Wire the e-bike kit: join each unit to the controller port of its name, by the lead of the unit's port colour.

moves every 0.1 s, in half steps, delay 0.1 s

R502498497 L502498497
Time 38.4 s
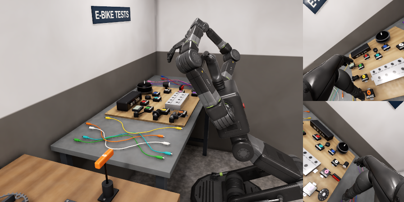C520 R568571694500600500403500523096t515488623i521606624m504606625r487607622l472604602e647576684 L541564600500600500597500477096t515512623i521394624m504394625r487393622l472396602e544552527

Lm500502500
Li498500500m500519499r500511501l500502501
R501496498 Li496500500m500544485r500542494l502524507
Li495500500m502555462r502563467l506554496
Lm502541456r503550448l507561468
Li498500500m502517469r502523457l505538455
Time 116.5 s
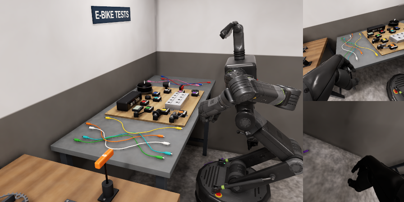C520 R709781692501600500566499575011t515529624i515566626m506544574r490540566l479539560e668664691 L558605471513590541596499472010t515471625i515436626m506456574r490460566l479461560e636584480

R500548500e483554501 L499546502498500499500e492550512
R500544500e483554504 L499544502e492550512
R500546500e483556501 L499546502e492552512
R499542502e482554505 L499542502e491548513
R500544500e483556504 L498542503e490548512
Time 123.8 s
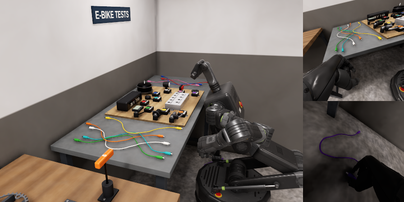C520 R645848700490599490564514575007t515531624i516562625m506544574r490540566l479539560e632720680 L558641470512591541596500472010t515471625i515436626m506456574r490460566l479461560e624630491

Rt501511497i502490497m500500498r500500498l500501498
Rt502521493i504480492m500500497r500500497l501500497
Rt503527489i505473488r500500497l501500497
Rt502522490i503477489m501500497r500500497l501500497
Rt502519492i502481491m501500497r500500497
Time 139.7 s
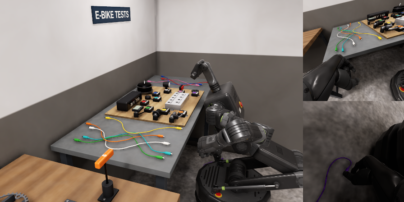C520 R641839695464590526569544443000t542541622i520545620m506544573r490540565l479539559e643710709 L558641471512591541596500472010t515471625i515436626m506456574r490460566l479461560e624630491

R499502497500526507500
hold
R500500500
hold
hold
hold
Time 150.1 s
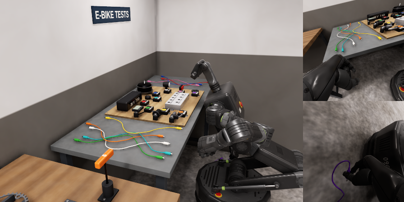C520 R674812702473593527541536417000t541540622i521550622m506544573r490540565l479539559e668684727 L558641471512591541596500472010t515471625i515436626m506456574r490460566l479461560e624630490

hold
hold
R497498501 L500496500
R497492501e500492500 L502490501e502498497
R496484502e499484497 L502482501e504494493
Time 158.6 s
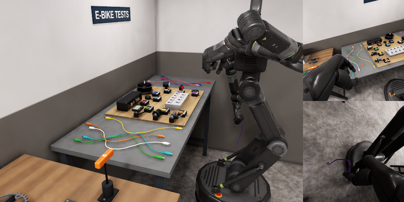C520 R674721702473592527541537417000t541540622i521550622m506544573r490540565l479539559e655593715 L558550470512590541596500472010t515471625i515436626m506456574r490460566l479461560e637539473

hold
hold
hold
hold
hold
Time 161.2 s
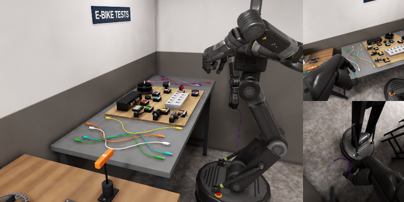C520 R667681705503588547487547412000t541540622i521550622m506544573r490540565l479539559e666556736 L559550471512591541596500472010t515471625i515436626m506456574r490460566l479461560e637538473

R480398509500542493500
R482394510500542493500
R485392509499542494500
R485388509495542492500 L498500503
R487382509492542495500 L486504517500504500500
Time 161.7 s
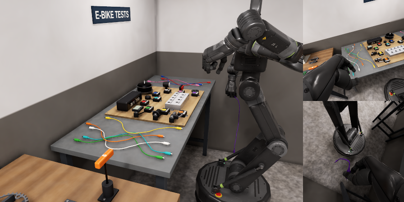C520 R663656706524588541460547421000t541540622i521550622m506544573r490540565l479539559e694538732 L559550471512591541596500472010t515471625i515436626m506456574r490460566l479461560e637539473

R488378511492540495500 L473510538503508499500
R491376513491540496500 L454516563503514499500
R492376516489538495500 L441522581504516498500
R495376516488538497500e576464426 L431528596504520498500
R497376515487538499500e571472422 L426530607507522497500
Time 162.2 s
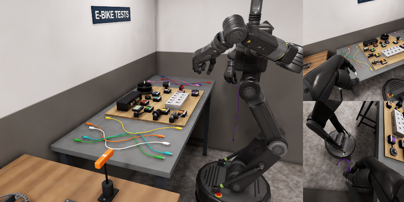C520 R662626707536591522438541433000t541540622i521550622m506544573r490540565l479539559e719528714 L548554485518589541592499462010t515471625i515436626m506456574r490460566l479461560e630539471

R497376515487536501500e560480425 L424530611507524497500
R499374516487536501500e549482432 L422532614507524497500
R500376514487536501500e540486438 L422532614507524497500
R500376514487536501500e533488445 L421532616507524497500
R499376513488536504500e528492449 L422534614505524496500
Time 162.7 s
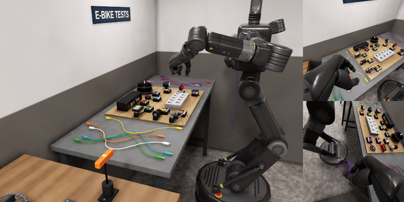C520 R661596708536593501419532450000t541540622i521550622m506544573r490540565l479539559e731524698 L530562512529586541582499443010t515471625i515436626m506456574r490460566l479461560e609537472

R499376513490536505500e526492452 L423532612505524496500
R500376512491536506500 L423532612505524496500
R500374512493536507500 L423532612505524496500
R499372509495536508500e513514475 L428530608504522498500
R499374509497536508500e508540495 L436528596504518498500
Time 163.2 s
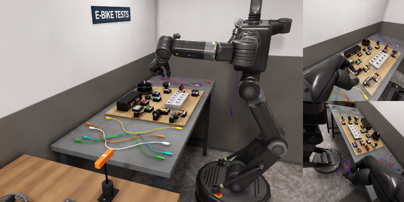C520 R661566708528595486407523473000t541540622i521550622m506544573r490540565l479539559e736523689 L513570539540583537569499428010t515471625i515436626m506456574r490460566l479461560e582534481

R502374508499536509500e501546510 L450522575504514498500
R503374507501536510500e495524516 L462516556503512499500
R501374506502536511500e490510522 L478508534
R499372502505536510500e491482518 L490502515500502500500
R497372501505536510500
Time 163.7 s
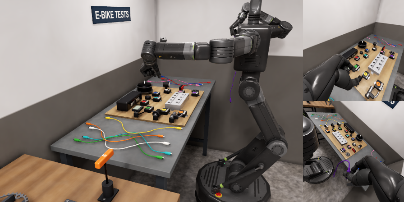C520 R661537708514597482401514500000t541540622i521550622m506544573r490540565l479539559e735529691 L505574551545582535563500422010t515471625i515436626m506456574r490460566l479461560e569534489

R494372501508536510500e489446510
R484382506508536510500e480450523
R473388509508536510500
R460402515508536510500
R451410516511536509500e474434514
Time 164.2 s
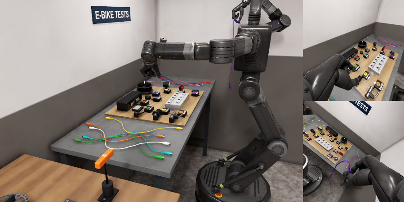C520 R657510708502599487404505528000t541540622i521550622m506544573r490540565l479539559e732515694 L505574551545582535563500422010t515471625i515436626m506456574r490460566l479461560e569534489

R442422520512528510500e469442523
R437432521514516511500
R426446526514504511500
R418456528512496510500
R407470530512490510500
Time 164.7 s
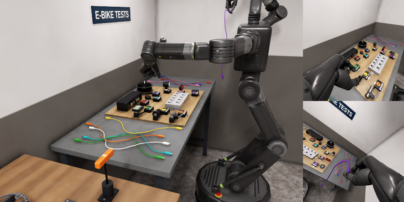C520 R641495713493600499408494539000t541540622i521550622m506544573r490540565l479539559e723501699 L505574551544582535563500422010t515471625i515436626m506456574r490460566l479461560e569534489

R399480535512490510500
R392490538512490510500e452464531
R389496540511490509500e448464529
R386502541511490512500e443466530
R383504541511490512500e439470532
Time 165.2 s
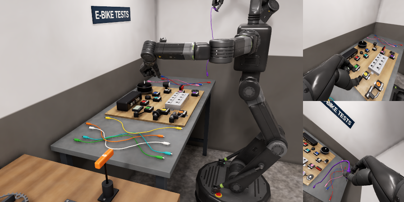C520 R616492722485599508406484529000t541540622i521550622m506544573r490540565l479539559e710491706 L505574551545582535563500422010t515471625i515436626m506456574r490460566l479461560e570534489

R381506540511490512500e437470531
R383508541511490512500e432470528
R383508541511490512500e430472524
R386506541511490512500e427474522
R387506539511492512500
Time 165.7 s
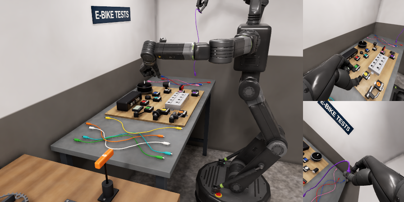C520 R587494732476596515406473519000t541540622i521550622m506544573r490540565l479539559e693484713 L505574551545582535563499422010t515471625i515436626m506456574r490460566l479461560e570534489

R390506538510492514500
R395506537510492514500
R403504535510490514500
R415504533510492514500
R422504528510492514500
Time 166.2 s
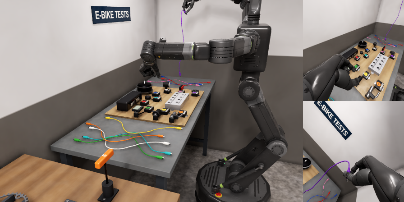C520 R562495740466592521407463510000t541540622i521550622m506544573r490540565l479539559e675481717 L505574551545582535563499422010t515471625i515436626m506456574r490460566l479461560e570534489

R433502523509494513500
R442502520506496509500
R453500517
R461500516501498503500
R471500512
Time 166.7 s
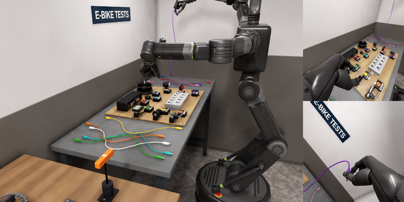C520 R547496745460589523409458505000t541540622i521550622m506544573r490540565l479539559e663481719 L505574551545582535563499422010t515471625i515436626m506456574r490460566l479461560e569534489

R480500509
R490498505
R498498503
R501498503
hold
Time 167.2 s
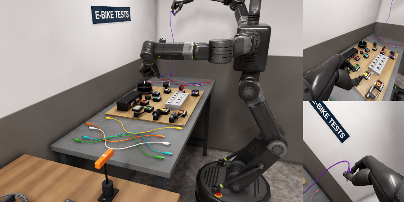C520 R544496747460589523410458505000t541540622i521550622m506544573r490540565l479539559e659482720 L505574551545582535563499422010t515471625i515436626m506456574r490460566l479461560e569534489

hold
hold
hold
hold
R506496499 L504496498
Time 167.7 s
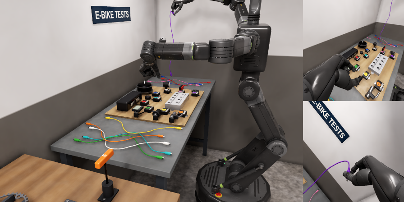C520 R544496747460589523410457505000t541540622i521550622m506544573r490540565l479539559e659482720 L505574551545582535563499422010t515471625i515436626m506456574r490460566l479461560e569534489

R507496500e503492495
Re503494495 L504496498
hold
hold
hold
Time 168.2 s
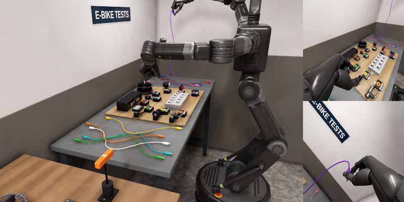C520 R545496747460588523410457505000t541540622i521550622m506544573r490540565l479539559e660481719 L505574550545582535563499422010t515471625i515436626m506456574r490460566l479461560e570534489

R502498501
hold
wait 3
R502506501e499516509 L502506501e500520500
R502520501e499544521 L502520501e500552500
R502540501e497568527 L504540500e499580502
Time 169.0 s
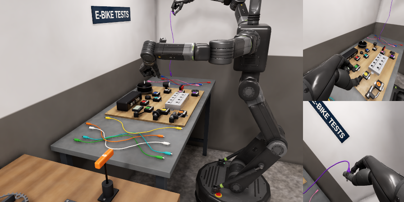C520 R544498747459588523410457505000t541540622i521550622m506544573r490540565l479539559e660484721 L505575550544582535563500422010t515471625i515436626m506456574r490460566l479461560e570538489

R502552501e499576523 L503552502e499590502
R502554501e498572518 L502552501e498590503
R503544499e497564512 L500542500e496590507
R503526499e496550507 L501524498e496580507
Re497526505 Le497552505
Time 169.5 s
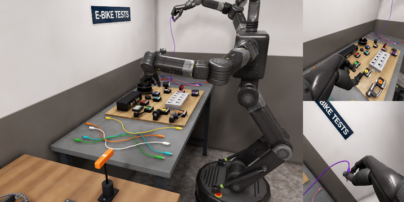C520 R544509747460589523410458505000t541540622i521550622m506544573r490540565l479539559e659500725 L505587550545582535563499422010t515471625i515436626m506456574r490460566l479461560e569559490

hold
hold
hold
hold
hold
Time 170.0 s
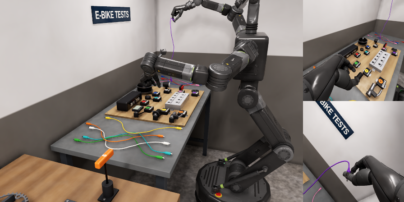C520 R544509747459588523410457505000t541540622i521550622m506544573r490540565l479539559e659501725 L505587550545582535563499422010t515471625i515436626m506456574r490460566l479461560e569561490

R503498499 L502498501
hold
hold
hold
hold
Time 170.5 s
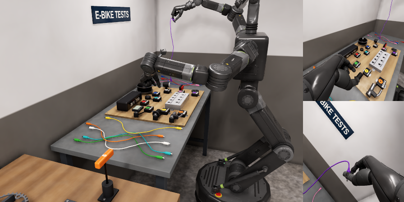C520 R545509747460589523410457505000t541540622i521550622m506544573r490540565l479539559e659501725 L505587550545582535563500422010t515471625i515436626m506456574r490460566l479461560e569561490

R495500504500506500500
R487502509498514499500
R476504515498526496500
R466506519498536496500
R460508522499542494500
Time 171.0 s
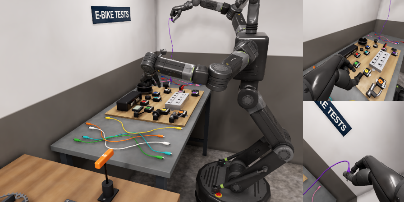C520 R541510749465590527411459519000t541540622i521550622m506544573r490540565l479539559e654496721 L505586551545582535563500422010t515471625i515436626m506456574r490460566l479461560e569561490

R457508522496544495500e432474466
R457508522496544495500e423492476
R459512526495542497500e421508482
R461522527495542497500e421514482
R469538525495538497500e429524492
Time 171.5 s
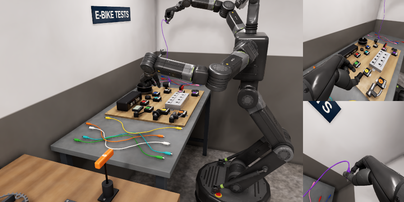C520 R531513755480592534422464551000t541540622i521550622m506544573r490540565l479539559e636494715 L505587550545582535563499422010t515471625i515436626m506456574r490460566l479461560e569562490

R493560515498524496500e471536519
R523576508497510498500e517536540
R554580504495502497500
R571572501492500497500
R574570495492498495500
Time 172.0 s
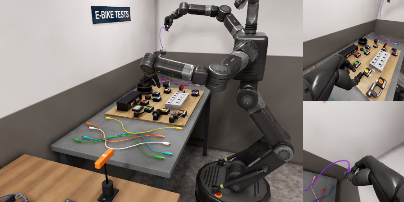C520 R536530757486594532427469561000t541540622i521550622m506544573r490540565l479539559e640501722 L505587551545582535563500422010t515471625i515436626m506456574r490460566l479461560e569561490

R571570493492498495500
R566574493493498493500
R563578491492498490500
R559582490492496490500
R553584489490496489500
